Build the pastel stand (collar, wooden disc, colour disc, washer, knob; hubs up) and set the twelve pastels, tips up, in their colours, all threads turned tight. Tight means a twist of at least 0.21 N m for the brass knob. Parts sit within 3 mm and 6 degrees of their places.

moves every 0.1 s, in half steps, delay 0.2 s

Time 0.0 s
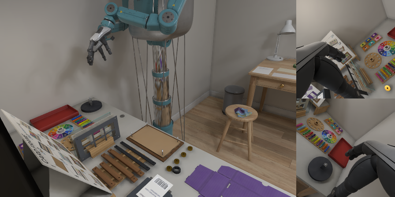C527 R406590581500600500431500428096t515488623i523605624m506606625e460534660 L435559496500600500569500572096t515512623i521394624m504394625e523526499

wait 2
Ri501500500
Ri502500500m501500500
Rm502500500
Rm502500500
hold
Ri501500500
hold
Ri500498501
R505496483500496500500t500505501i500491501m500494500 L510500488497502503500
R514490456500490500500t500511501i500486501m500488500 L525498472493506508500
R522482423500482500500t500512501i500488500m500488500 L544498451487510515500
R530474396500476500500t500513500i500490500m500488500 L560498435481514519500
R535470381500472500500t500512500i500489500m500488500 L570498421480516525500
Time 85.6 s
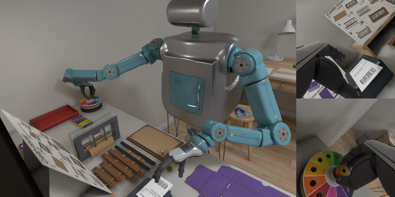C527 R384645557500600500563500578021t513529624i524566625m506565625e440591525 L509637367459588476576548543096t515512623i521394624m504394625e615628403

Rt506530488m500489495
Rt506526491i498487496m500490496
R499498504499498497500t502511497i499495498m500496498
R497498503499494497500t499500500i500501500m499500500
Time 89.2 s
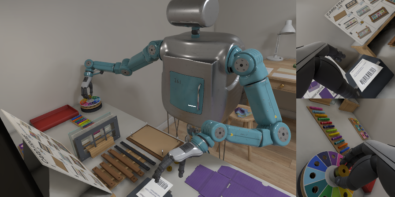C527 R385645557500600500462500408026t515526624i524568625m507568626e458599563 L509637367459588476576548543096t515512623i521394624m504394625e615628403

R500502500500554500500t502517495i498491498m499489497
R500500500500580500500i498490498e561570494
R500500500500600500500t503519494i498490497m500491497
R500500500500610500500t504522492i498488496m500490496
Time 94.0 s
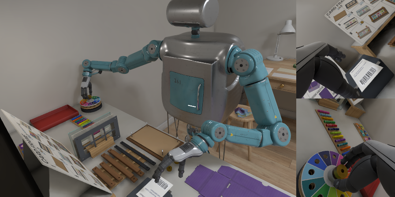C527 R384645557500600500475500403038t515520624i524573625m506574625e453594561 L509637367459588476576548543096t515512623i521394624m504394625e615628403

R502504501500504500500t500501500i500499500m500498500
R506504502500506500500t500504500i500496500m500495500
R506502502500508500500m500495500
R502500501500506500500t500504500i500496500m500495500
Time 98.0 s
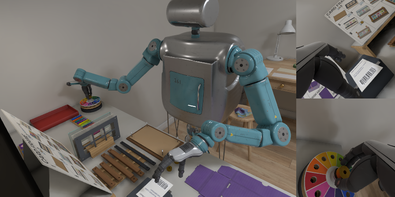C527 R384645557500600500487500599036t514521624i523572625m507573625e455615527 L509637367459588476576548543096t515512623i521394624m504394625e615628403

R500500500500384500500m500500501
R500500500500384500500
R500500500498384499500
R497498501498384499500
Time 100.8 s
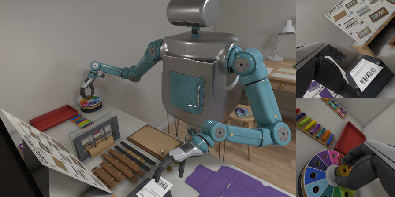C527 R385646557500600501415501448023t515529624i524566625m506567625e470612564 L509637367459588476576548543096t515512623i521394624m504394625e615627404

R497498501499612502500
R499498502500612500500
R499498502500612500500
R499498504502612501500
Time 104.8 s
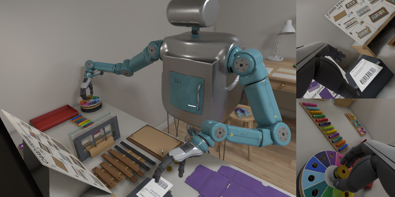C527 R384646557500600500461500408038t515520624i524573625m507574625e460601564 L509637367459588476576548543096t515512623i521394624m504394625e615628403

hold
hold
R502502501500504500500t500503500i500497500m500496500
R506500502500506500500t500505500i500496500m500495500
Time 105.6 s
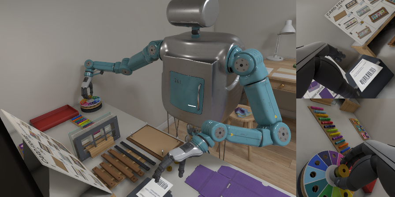C527 R385645557500600500463500407029t515525624i524569625m507569625e458598564 L509637367459588476576548543096t515512623i521394624m504394625e615628403

R500500500500526500500t499500500i499500500m500499500
R500502500500548500500t501511497i499495499m499495498
R502502501500576500500t503523493i498490497m499489495
R502502501500598500500t504530489i498486496m499486494e567572492
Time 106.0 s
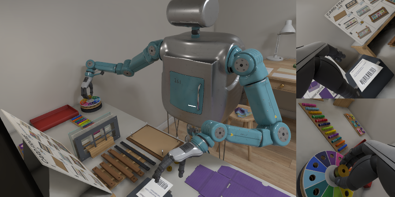C527 R384645557500600500450500413026t514525624i524567625m507567626e461601565 L509637367459588476576548543096t515512623i521394624m504394625e615628403

R500500500500608500500m499486494
R500500500500612500500t504529489i498484495m499485494
R500500500500612500500e524550451
R498500499500612500500t504528489
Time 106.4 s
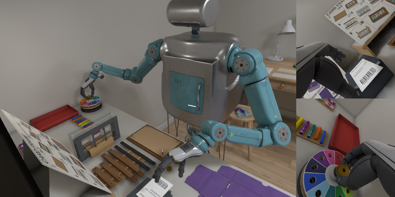C527 R385645557500600501406501466022t515529624i524567625m506566625e473615563 L509637367459588476576548543096t515512623i521394624m504394625e615628403

R498500499500612500500
R498500499502612501500
R497500501502612501500
R497500501502612501500
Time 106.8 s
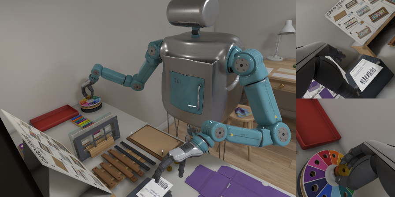C527 R385646557501600500410501544022t515528624i524566625m506565625e475623552 L509637367459588476576548543096t515512623i521394624m504394625e615628403

R497500501500612500500
R497500501500612500500
R499500504501612498500
R499500504503608499500
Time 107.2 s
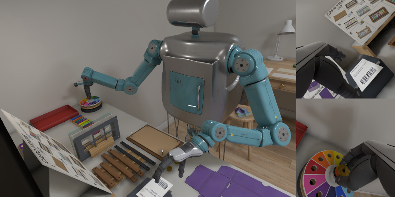C527 R385646557500600499469501595022t514528624i524565625m506564625e464621536 L509637367459588476576548543096t515512623i521394624m504394625e615628403

R499498504503590499500
R499498504501570498500
R498500506500560500500
R501500504500552500500
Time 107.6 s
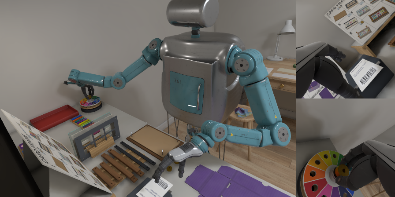C527 R385646557500600500538500593022t514528624i524565625m506564625e449607525 L509637367459588476576548543096t515512623i521394624m504394625e615628403

R501498504500532500500
hold
hold
Ri498486495m500488495
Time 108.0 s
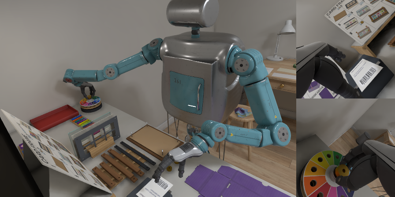C527 R384646557499600500563500577022t514528624i524565625m506564625e441592526 L509637367459588476576548543096t515512623i521394624m504394625e615628403

R499498504501496498500t503514496i499493498m500494498
R495498503501492498500t500499500i500501500m500499500
R495498503498482499500m500501500
R497500503498468499500t500498500i500501500m500501499
R499502502498446499500t500498500i500502500m500501499
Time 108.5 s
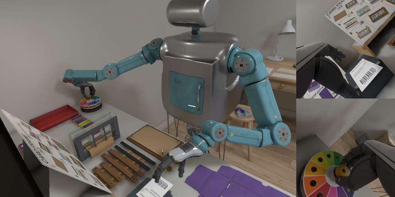C527 R384645557500600501562499579024t514527624i524566625m506566625e440591526 L509637367459588476576548543096t515512623i521394624m504394625e615628403

R500502500499428497500t500497500i500503500m500502499
R500500500500416500500t501494500i500507500m500507500
R499500502500402500500i500505500m501507500e572582543
R500502500500390500500t501497500m501504500
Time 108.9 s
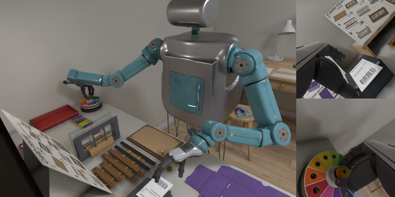C527 R384645557500600500531500595029t513524624i524569625m506569625e448606525 L509637367459588476576548543096t515512623i521394624m504394625e615628403

R500500500500384500500
R500498500500384500500
R499498502500384500500t501500500
R499498502500386500500e549502584
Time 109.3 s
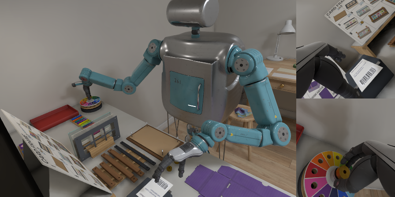C527 R384646557500600500457500590039t514520624i524574625m506574625e464621535 L509637367459588476576548543096t515512623i521394624m504394625e615628403

R499498502498386499500
R499498502498384499500
R497498501498384499500
R497498501498384499500
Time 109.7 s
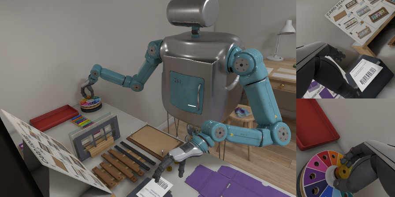C527 R384646557501600501404500529039t515519624i524574625m507574625e475623552 L509637367459588476576548543096t515512623i521394624m504394625e615627403

R497498501496386499500e457440539
R497498501496388499500
R496498499497396501500
R498498499497404501500
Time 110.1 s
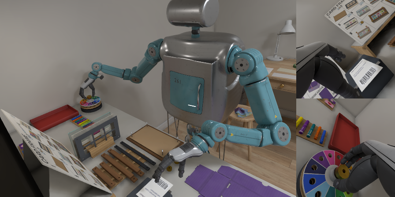C527 R384646557501600501415501448039t515519624i524574625m507574625e472613564 L509637367459588476576548543096t515512623i521394624m504394625e615628403

R499496502500434500500
R501496504500470500500
R502500501
hold
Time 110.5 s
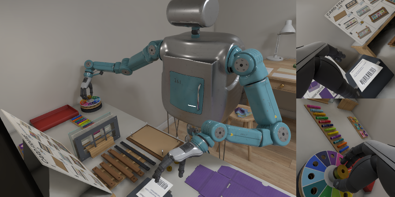C527 R384645557500600500464500407039t515519624i524574625m507574625e457597564 L509637367459588476576548543096t515512623i521394624m504394625e615628403

hold
R502500501500504500500t500503500i500496500m500497500
R506500500500506500500t500504500i500495500m500496500
R506502500500508500500t500504500m500496500
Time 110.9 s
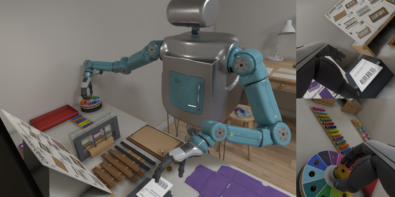C527 R384645557500600500467500406039t515519624i524574625m507574625e456596563 L509637367459588476576548543096t515512623i521394624m504394625e615628403

R502500501500508500500t500504500i500495500m500496500
R500500500500506500500t500503500i500495500m500496500
R500500500500510500500t500503500i500495500m500496500
R500502500500526500500t500503500i499501500m500496500
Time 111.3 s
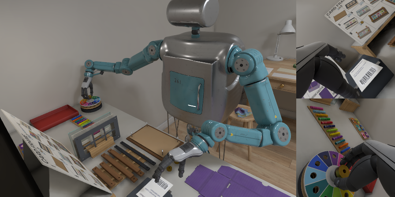C527 R385645557500600500462500407030t515524624i524568625m506570625e459599564 L509637367459588476576548543096t515512623i521394624m504394625e615628403

R500502500500548500500t500504499i499497499m500498499
R500502500500576500500t502516496i498491498m500494498
R500500500500598500500t504526491i498485495m499489495e569572494
R500500500500610500500t504529490i498484495m499487495
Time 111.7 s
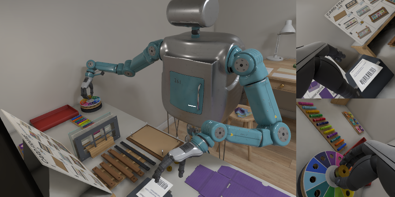C527 R385645557500600500445500416026t514525624i524567625m507567625e464604566 L509637367459588476576548543096t515512623i521394624m504394625e615628403

R500500500500612500500i498483495m499486495
R500500500499612502500e525548451
R500500500499612502500t505528490i497483494
R500500500500612500500
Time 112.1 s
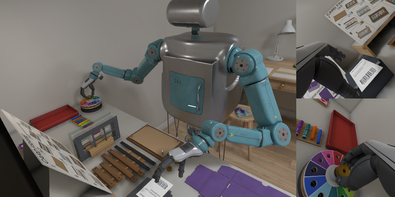C527 R385646557501600500403501476022t514528624i524565625m506566624e475617563 L509637367459588476576548543096t515512623i521394624m504394625e615628403

R500500500500612500500
R500500500503612499500
R500500500503612499500
R499500502500612500500
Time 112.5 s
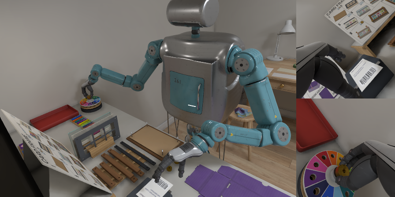C527 R385646557500600499415500553022t514528624i524565625m506565625e474623549 L509637367459588476576548543096t515512623i521394624m504394625e615628404

R501500503500612500500
R501500503501612498500
R500500500503608499500
R502500501503590499500
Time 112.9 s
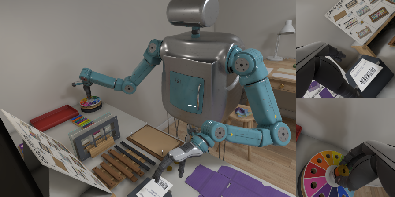C527 R384646557499600499479501598022t515528624i524565625m506564625e460619533 L509637367459588476576548543096t515512623i521394624m504394625e615628404

R502500501502570501500
R501500503500560500500
R501500503500550500500
R501500503500530500500
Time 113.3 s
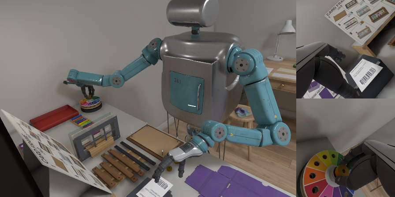C527 R384646557500600500544500590022t515527624i524565625m506564625e446602525 L509637367459588476576548543096t515512623i521394624m504394625e615628404

hold
hold
R497498501500496500500t503527490i498485495m500490496
R496498501500492500500t501512497i499493498m500496498
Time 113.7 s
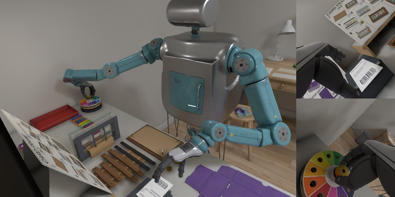C527 R384646557500600500564500577022t515527624i524565625m506564625e440590527 L509637367459588476576548543096t515512623i521394624m504394625e615628404

R495498503500482500500t500499500i499500500m500499500
R495500503502468501500i500501500m500501500
R497500501502446501500t501498500i500501500
R498500499500426500500t501498500i500502500m500501500
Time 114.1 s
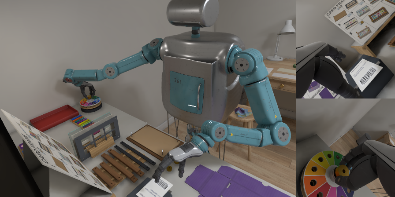C527 R384646557500600500559500580024t514526624i524566626m506565625e441592526 L509637367459588476576548543096t515512623i521394624m504394625e615628404

R500502500498412499500t501497500i500504500m500503499e569596528
R500502500500400500500t500494500i500507500m500508500
R501502498500390500500t500495500m501507500
R501500498500386500500t500497500m501504500
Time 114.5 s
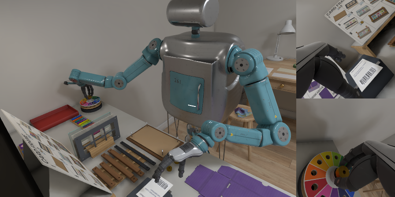C527 R384645557500600500516500599029t515524624i524568626m506568625e452610527 L509637367459588476576548543096t515512623i521394624m504394625e615628403

R502500501500384500500e570538578
R502502501500384500500
R499500502498384499500t500501500
R499498502498384499500
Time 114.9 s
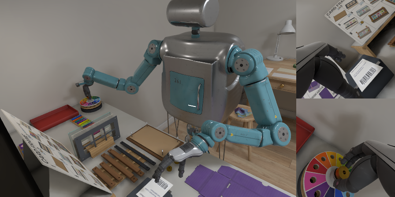C527 R384646557500600500439500579040t515519624i524574626m507574625e468623540 L509637367459588476576548543096t515512623i521394624m504394625e615628403

R499498502498384499500
R499500502498386499500
R497500501498386499500
R499500502498384499500
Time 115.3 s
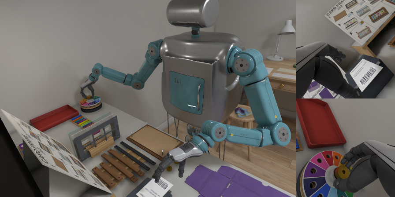C527 R384646557501600501400501507039t515520624i524574626m507574625e476621557 L509637367459588476576548543096t515512623i521394624m504394625e615628403

R499500502498388499500
R498500499498396499500
R498500499498404499500
R499496502497434501500
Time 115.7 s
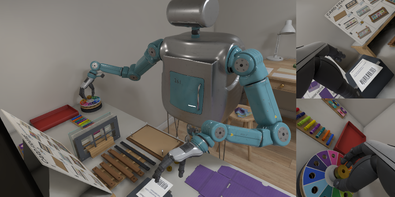C527 R384646557501600501427501432039t515520624i524574626m507574625e468608566 L509637367459588476576548543096t515512623i521394624m504394625e615628403

R501496503499470502500
hold
hold
hold
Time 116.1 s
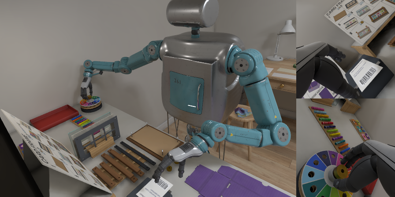C527 R384645557500600500467500406039t515520624i524574626m507574625e457596564 L509637367459588476576548543096t515512623i521394624m504394625e615628403

R502502501500504500500t500504500i500495500m500497500
R506502502500508500500t500505500i500494500m500495500
R504502501500508500500i500494500
R502502501500506500500t500504500i500494500m500495500
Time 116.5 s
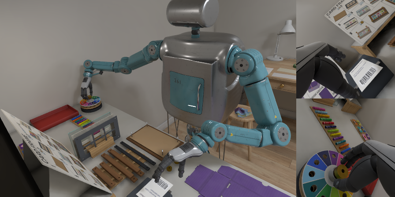C527 R384645557500600500466500406037t515521624i524573626m507574625e457597564 L509637367459588476576548543096t515512623i521394624m504394625e615628403

R500500500500506500500t500504500i500494500m500495500
R500500500500510500500t500504500i500499499
R500500500500528500500t500504499i499496499m500498499
R499500502500546500500t502516495i499490497m499494497
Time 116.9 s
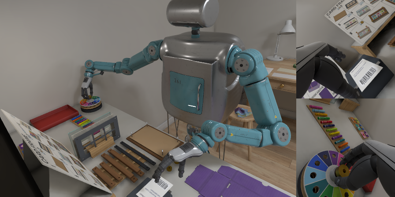C527 R385646557500600500461500408026t515526624i524567626m507568625e459599565 L509637367459588476576548543096t515512623i521394624m504394625e615628403

R501500503500560500500t503522493i498487496m499491496e549550505
R500500500500564500500
R500498500500544500500i498487496m500491497
hold
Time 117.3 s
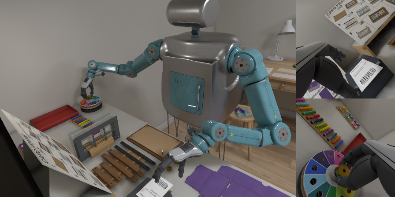C527 R385646557500600501436500423023t514528624i524566626m506566624e466606567 L509637367459588476576548543096t515512623i521394624m504394625e615628403

hold
hold
R500500500500534500500
R501500498500570500500
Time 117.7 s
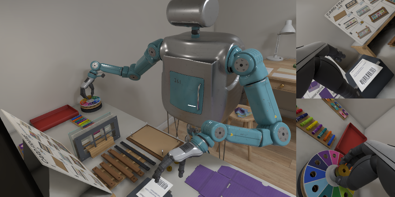C527 R385646557500600500423500437022t514528624i525566625m506566624e470610566 L509637367459588476576548543096t515512623i521394624m504394625e615628403

R501500498499586502500
R501500498499580502500t504523492i497485495m499490496
R500498500500552500500t505526491i497484495m499489496
R500498500500522500500t505529489i497483494m499488495
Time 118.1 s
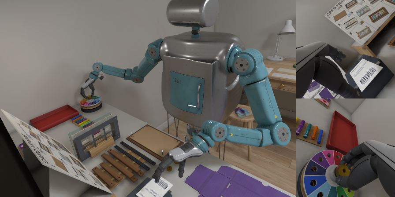C527 R385646557500600501404500471022t514528624i525565625m506566624e476616564 L509637367459588476576548543096t515512623i521394624m504394625e615628403

Rt505526491i497484495m500489496
Rt504520493i498487496m500493497
hold
R498500499500518500500
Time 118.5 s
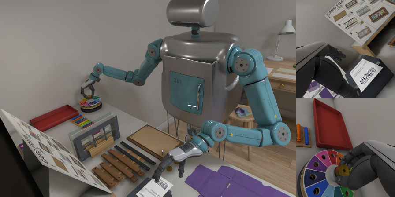C527 R385646557500600500400500494022t515528624i524565625m506565624e477619562 L509637367459588476576548543096t515512623i521394624m504394625e615628403

R499500497500552500500e494520465
R499500497500576500500
R499500497500586500500t504524492i497486496m500491497
R499498497500570500500t505527490i497484495m500490496
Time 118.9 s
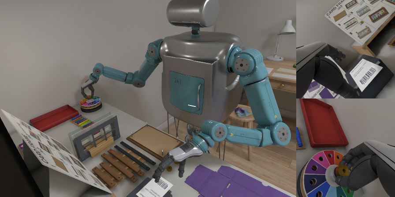C527 R385646557500600500402500518022t514528624i525565625m506565624e477620559 L509637367459588476576548543096t515512623i521394624m504394625e615628403

R501498498500536500500t506530489i497483495m500489496
Ri497483494
hold
R498498499500500500500m499488495
